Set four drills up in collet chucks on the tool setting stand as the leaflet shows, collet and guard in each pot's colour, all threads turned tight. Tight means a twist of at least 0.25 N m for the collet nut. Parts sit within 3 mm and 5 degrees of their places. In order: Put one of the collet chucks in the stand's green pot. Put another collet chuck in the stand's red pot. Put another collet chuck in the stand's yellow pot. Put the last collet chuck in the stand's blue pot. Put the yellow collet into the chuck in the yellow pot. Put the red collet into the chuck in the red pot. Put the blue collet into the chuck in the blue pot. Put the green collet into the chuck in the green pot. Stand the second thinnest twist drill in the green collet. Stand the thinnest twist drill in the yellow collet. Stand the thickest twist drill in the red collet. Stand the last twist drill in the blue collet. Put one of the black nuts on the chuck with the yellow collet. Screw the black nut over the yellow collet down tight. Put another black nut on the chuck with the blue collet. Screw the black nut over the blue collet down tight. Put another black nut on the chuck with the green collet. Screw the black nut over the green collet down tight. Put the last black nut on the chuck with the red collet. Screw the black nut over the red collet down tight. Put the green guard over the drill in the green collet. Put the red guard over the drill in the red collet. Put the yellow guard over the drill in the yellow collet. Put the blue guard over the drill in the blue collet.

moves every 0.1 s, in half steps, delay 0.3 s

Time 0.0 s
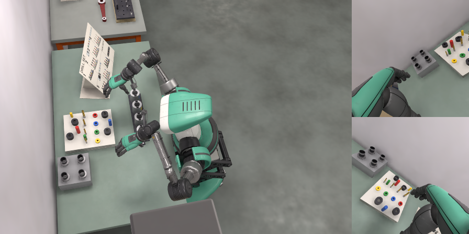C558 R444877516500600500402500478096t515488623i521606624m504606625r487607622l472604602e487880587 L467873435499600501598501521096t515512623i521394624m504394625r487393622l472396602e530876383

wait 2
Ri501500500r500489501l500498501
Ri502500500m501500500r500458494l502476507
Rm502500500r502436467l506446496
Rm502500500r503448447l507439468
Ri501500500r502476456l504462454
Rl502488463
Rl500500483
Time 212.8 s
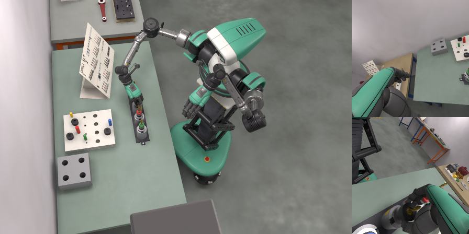C558 R468922539501600501563500422035t514521624i524571626m506571625r489542556l478541551e486858628 L541822465499600501574501567096t515512623i521394624m504394625r487393622l472396602e615834456

hold
hold
Rt502510499i499494499m500495499
Rt501503500i500498500m500498500
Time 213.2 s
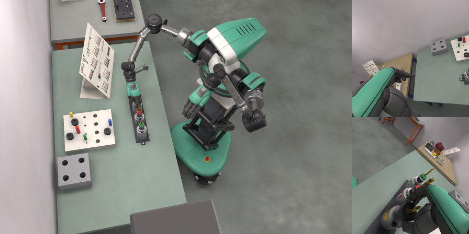C558 R468922539501600500534500406036t515521624i524571626m506571625r489542556l478541551e489858636 L541822465499600500574501567096t515512623i521394624m504394625r487393622l472396602e615834456

Rt500499500i500501500m500501500
Rt500499500i500501500m500501500
Rt500498500i500502500m500502500
Rt500498500i500503500m500503500
Rt500495500i500507500m500507500r500499501l500499501
Rr500499504l501497503
Rl500499504
Rt501499500i499502500r500499507l501499503
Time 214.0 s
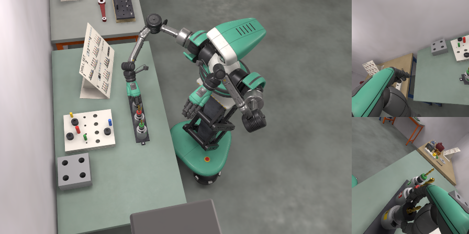C558 R468922539500600500534500406041t514518624i525574626m506573626r489542556l478541551e489858636 L541822465499600500574501567096t515512623i521394624m504394625r487393622l472396602e615834456

Rl500501504
Ri499500499r500499505
R501500502500496500500l500500503
R501500502500472500500e489492481
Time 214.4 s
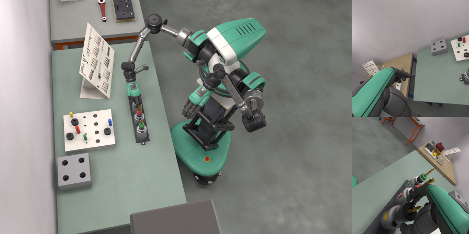C558 R468922539500600500534500406051t514514624i524580626m506579626r490541561l478540555e489858636 L541822465499600500574501567096t515512623i521394624m504394625r487393622l472396602e615833456

R500500500500444500500
R499500498500418500500l501500501
R499502498500400500500
R501498497500392500500l501500501e475496402
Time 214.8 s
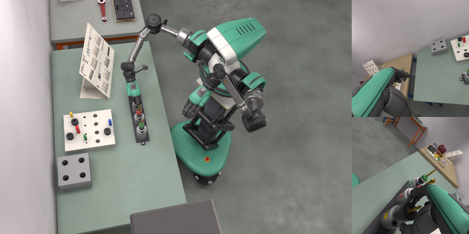C558 R468922539500600500542500409051t515514624i523580625m506580626r490540566l478539558e488858635 L541822466499600500574501567096t515512623i521394624m504394625r487393622l472396602e615833456

R502498499502392499500
R502498499502392499500
R502498499501390502500e497492410
R503500501501390502500
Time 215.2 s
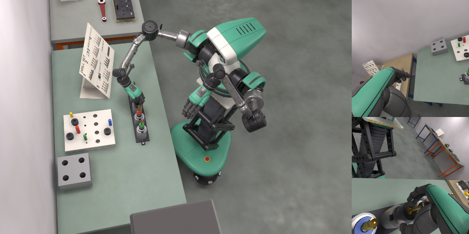C558 R468922539500600499591500458051t515514624i523580625m506580626r490540566l479539559e483857617 L541822465499600500574501567096t515512623i521394624m504394625r487393622l472396602e615833456

R501498502503390501500
R501500502503390501500
R500500500501390502500e506482467
R500498500502392503500
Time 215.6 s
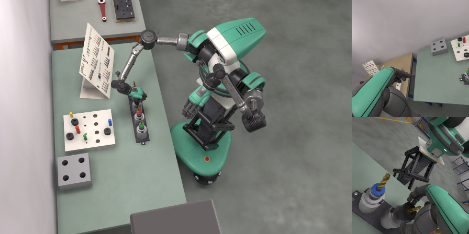C558 R468922539500600498592500538051t515514624i523580625m506580626r490540566l479539559e482856599 L541822465499600500574501567096t515512623i521394624m504394625r487393622l472396602e615833456

R501498502502392503500
R499498503501390502500
R499498503501390502500e501474527
R500498500501390502500
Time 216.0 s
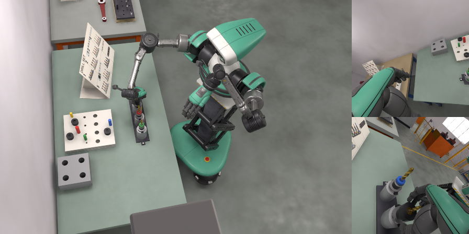C558 R469922539501600499535501594051t515514624i523580625m506580626r490540566l479539559e483853591 L541822465499600500574500567096t515512623i521394624m504394625r487393622l472396602e615834456

R500498500500392500500
R501500502500392500500e502482565
R501500502500392500500
R501500502500392500500
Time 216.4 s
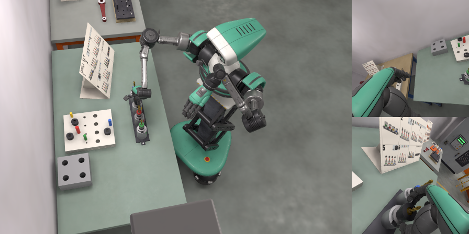C558 R468922539500600500454500589051t515514624i523580625m506580626r490540566l479539559e483848597 L541822465499600500574501567096t515512623i521394624m504394625r487393622l472396602e615833456

R500498500498392501500e512528610
R500498500497390499500e520552622
R499500503499394498500
R497500504498410501500
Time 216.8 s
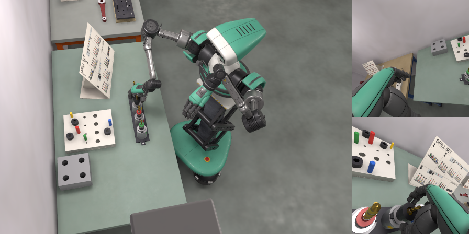C558 R468922539500600501404500526051t515514624i523580625m506580626r490540566l479539559e484846613 L541822465499600501574501567096t515512623i521394624m504394625r487393622l472396602e615834456

R498498501498430501500
R500500500497462499500
R499500498497488499500
hold
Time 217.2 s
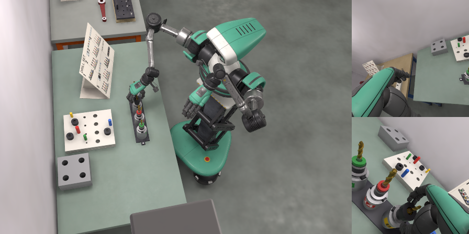C558 R468922540500600501413500452051t515514624i523580625m506580626r490540566l479539559e489856636 L541822466499600500574501567096t515512623i521394624m504394625r487393622l472396602e615834456

R498500501t500503500i500498500m500497499
Rt500505500i500496500m500494499
Rt500505500i500496500m500495500
Rt500504500i500496500m500496500
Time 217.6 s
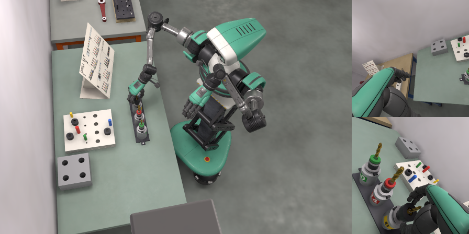C558 R468922539500600500423500437051t515514624i523580625m506580626r490540566l479539559e491858640 L541822465499600500574501567096t515512623i521394624m504394625r487393622l472396602e615834456

Rt500504500i500496500m500496500
Rt500504500i500496500m500495500
Rt500499500i500496500m500495500
Ri500496500m500501500
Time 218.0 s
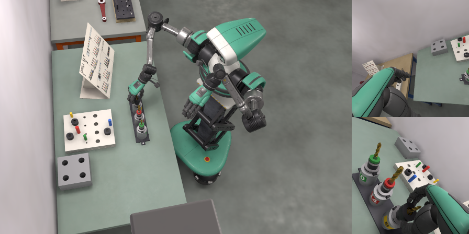C558 R468922539500600500422500437041t515519624i523576625m506574625r490540566l479539559e491858640 L541822466499600500574501567096t515512623i521394624m504394625r487393622l472396602e615834456

Rt500505499i500499500m500498499
Rt500511498i500498499m500496498r500501498l500500498
R503500501500504500500t501513498i500497499m500494498r500500497
R501500502500528500500t500509499m500496499l501500497
R500500500500556500500i499496500m500495499r500500497
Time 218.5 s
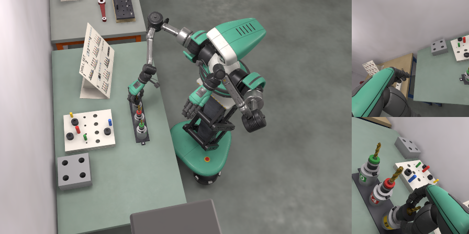C558 R468922539500600500422500437038t515520624i524572625m506572625r490540566l479539559e491858640 L541822465499600500574501567096t515512623i521394624m504394625r487393622l472396602e615834456

R502500499502582499500r500500497l501501498
R502500499502600499500t501508499i499495500l500500498
R502500499500608500500t502510498i499494499m500494498r500500497l500500498e471472388
R502500499501610502500t502511498m500493498l500500498
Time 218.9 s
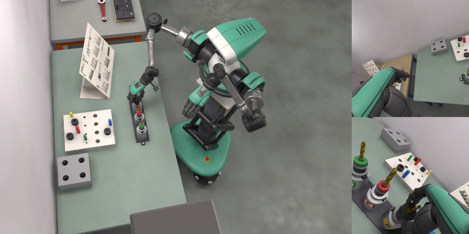C558 R468922540500600499407500462036t515521624i524572625m506572625r490540562l479539556e489856636 L541822466499600500574501567096t515512623i521394624m504394625r487393622l472396602e615834456

R500500500503610501500t502512497r500501497l500501498
R500500500502610499500l500501498
R502502499502608499500r500501498l500501498e501492419 Le500500500
R502500499502608499500r500501498e509474426
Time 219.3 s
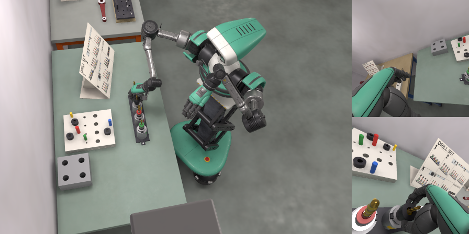C558 R468922540500600499409500541036t515521624i524572625m506571625r490540559l479540553e483851614 L541822465499600500574501567096t515512623i521394624m504394625r487393622l472396602e615833456

R500500500500610500500
R499500498500610500500e502514462
R499500498499608498500t502512498r500502499l500501500
R500500500500608500500
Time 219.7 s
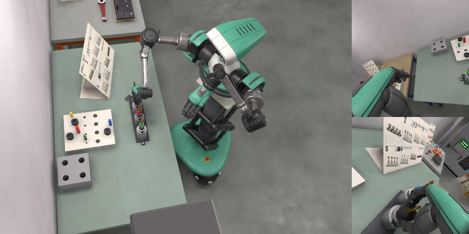C558 R469922539500600500468500595036t515521624i524572625m506571625r490541557l478541551e483849596 L541822465499600500574501567096t515512623i521394624m504394625r487393622l472396602e615834456

R498500501500610500500
R498500501498608501500e494512522
R498500501498608501500
R498500501498610501500
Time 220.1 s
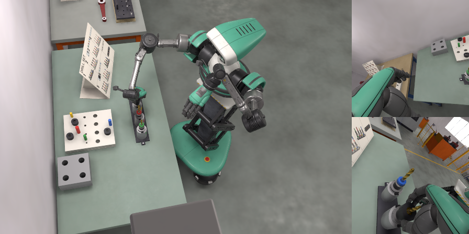C558 R469922539500600500549500587036t515521624i524572625m506571625r490543556l478542551e483854591 L541822466499600500574501567096t515512623i521394624m504394625r487393622l472396602e615834456

R498502501498610501500
R499502503498608501500
R499500503498608501500
R499500503498610501500
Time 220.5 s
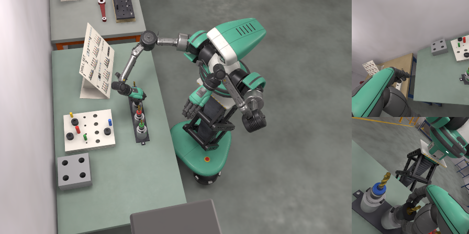C558 R468922539500600501597500523036t515521624i524572625m506571625r490543556l478542551e482856598 L541822465499600500574501567096t515512623i521394624m504394625r487393622l472396602e615834456

R499502503498610501500
R499500503498606501500
R499500503497590502500
R501500502497570502500
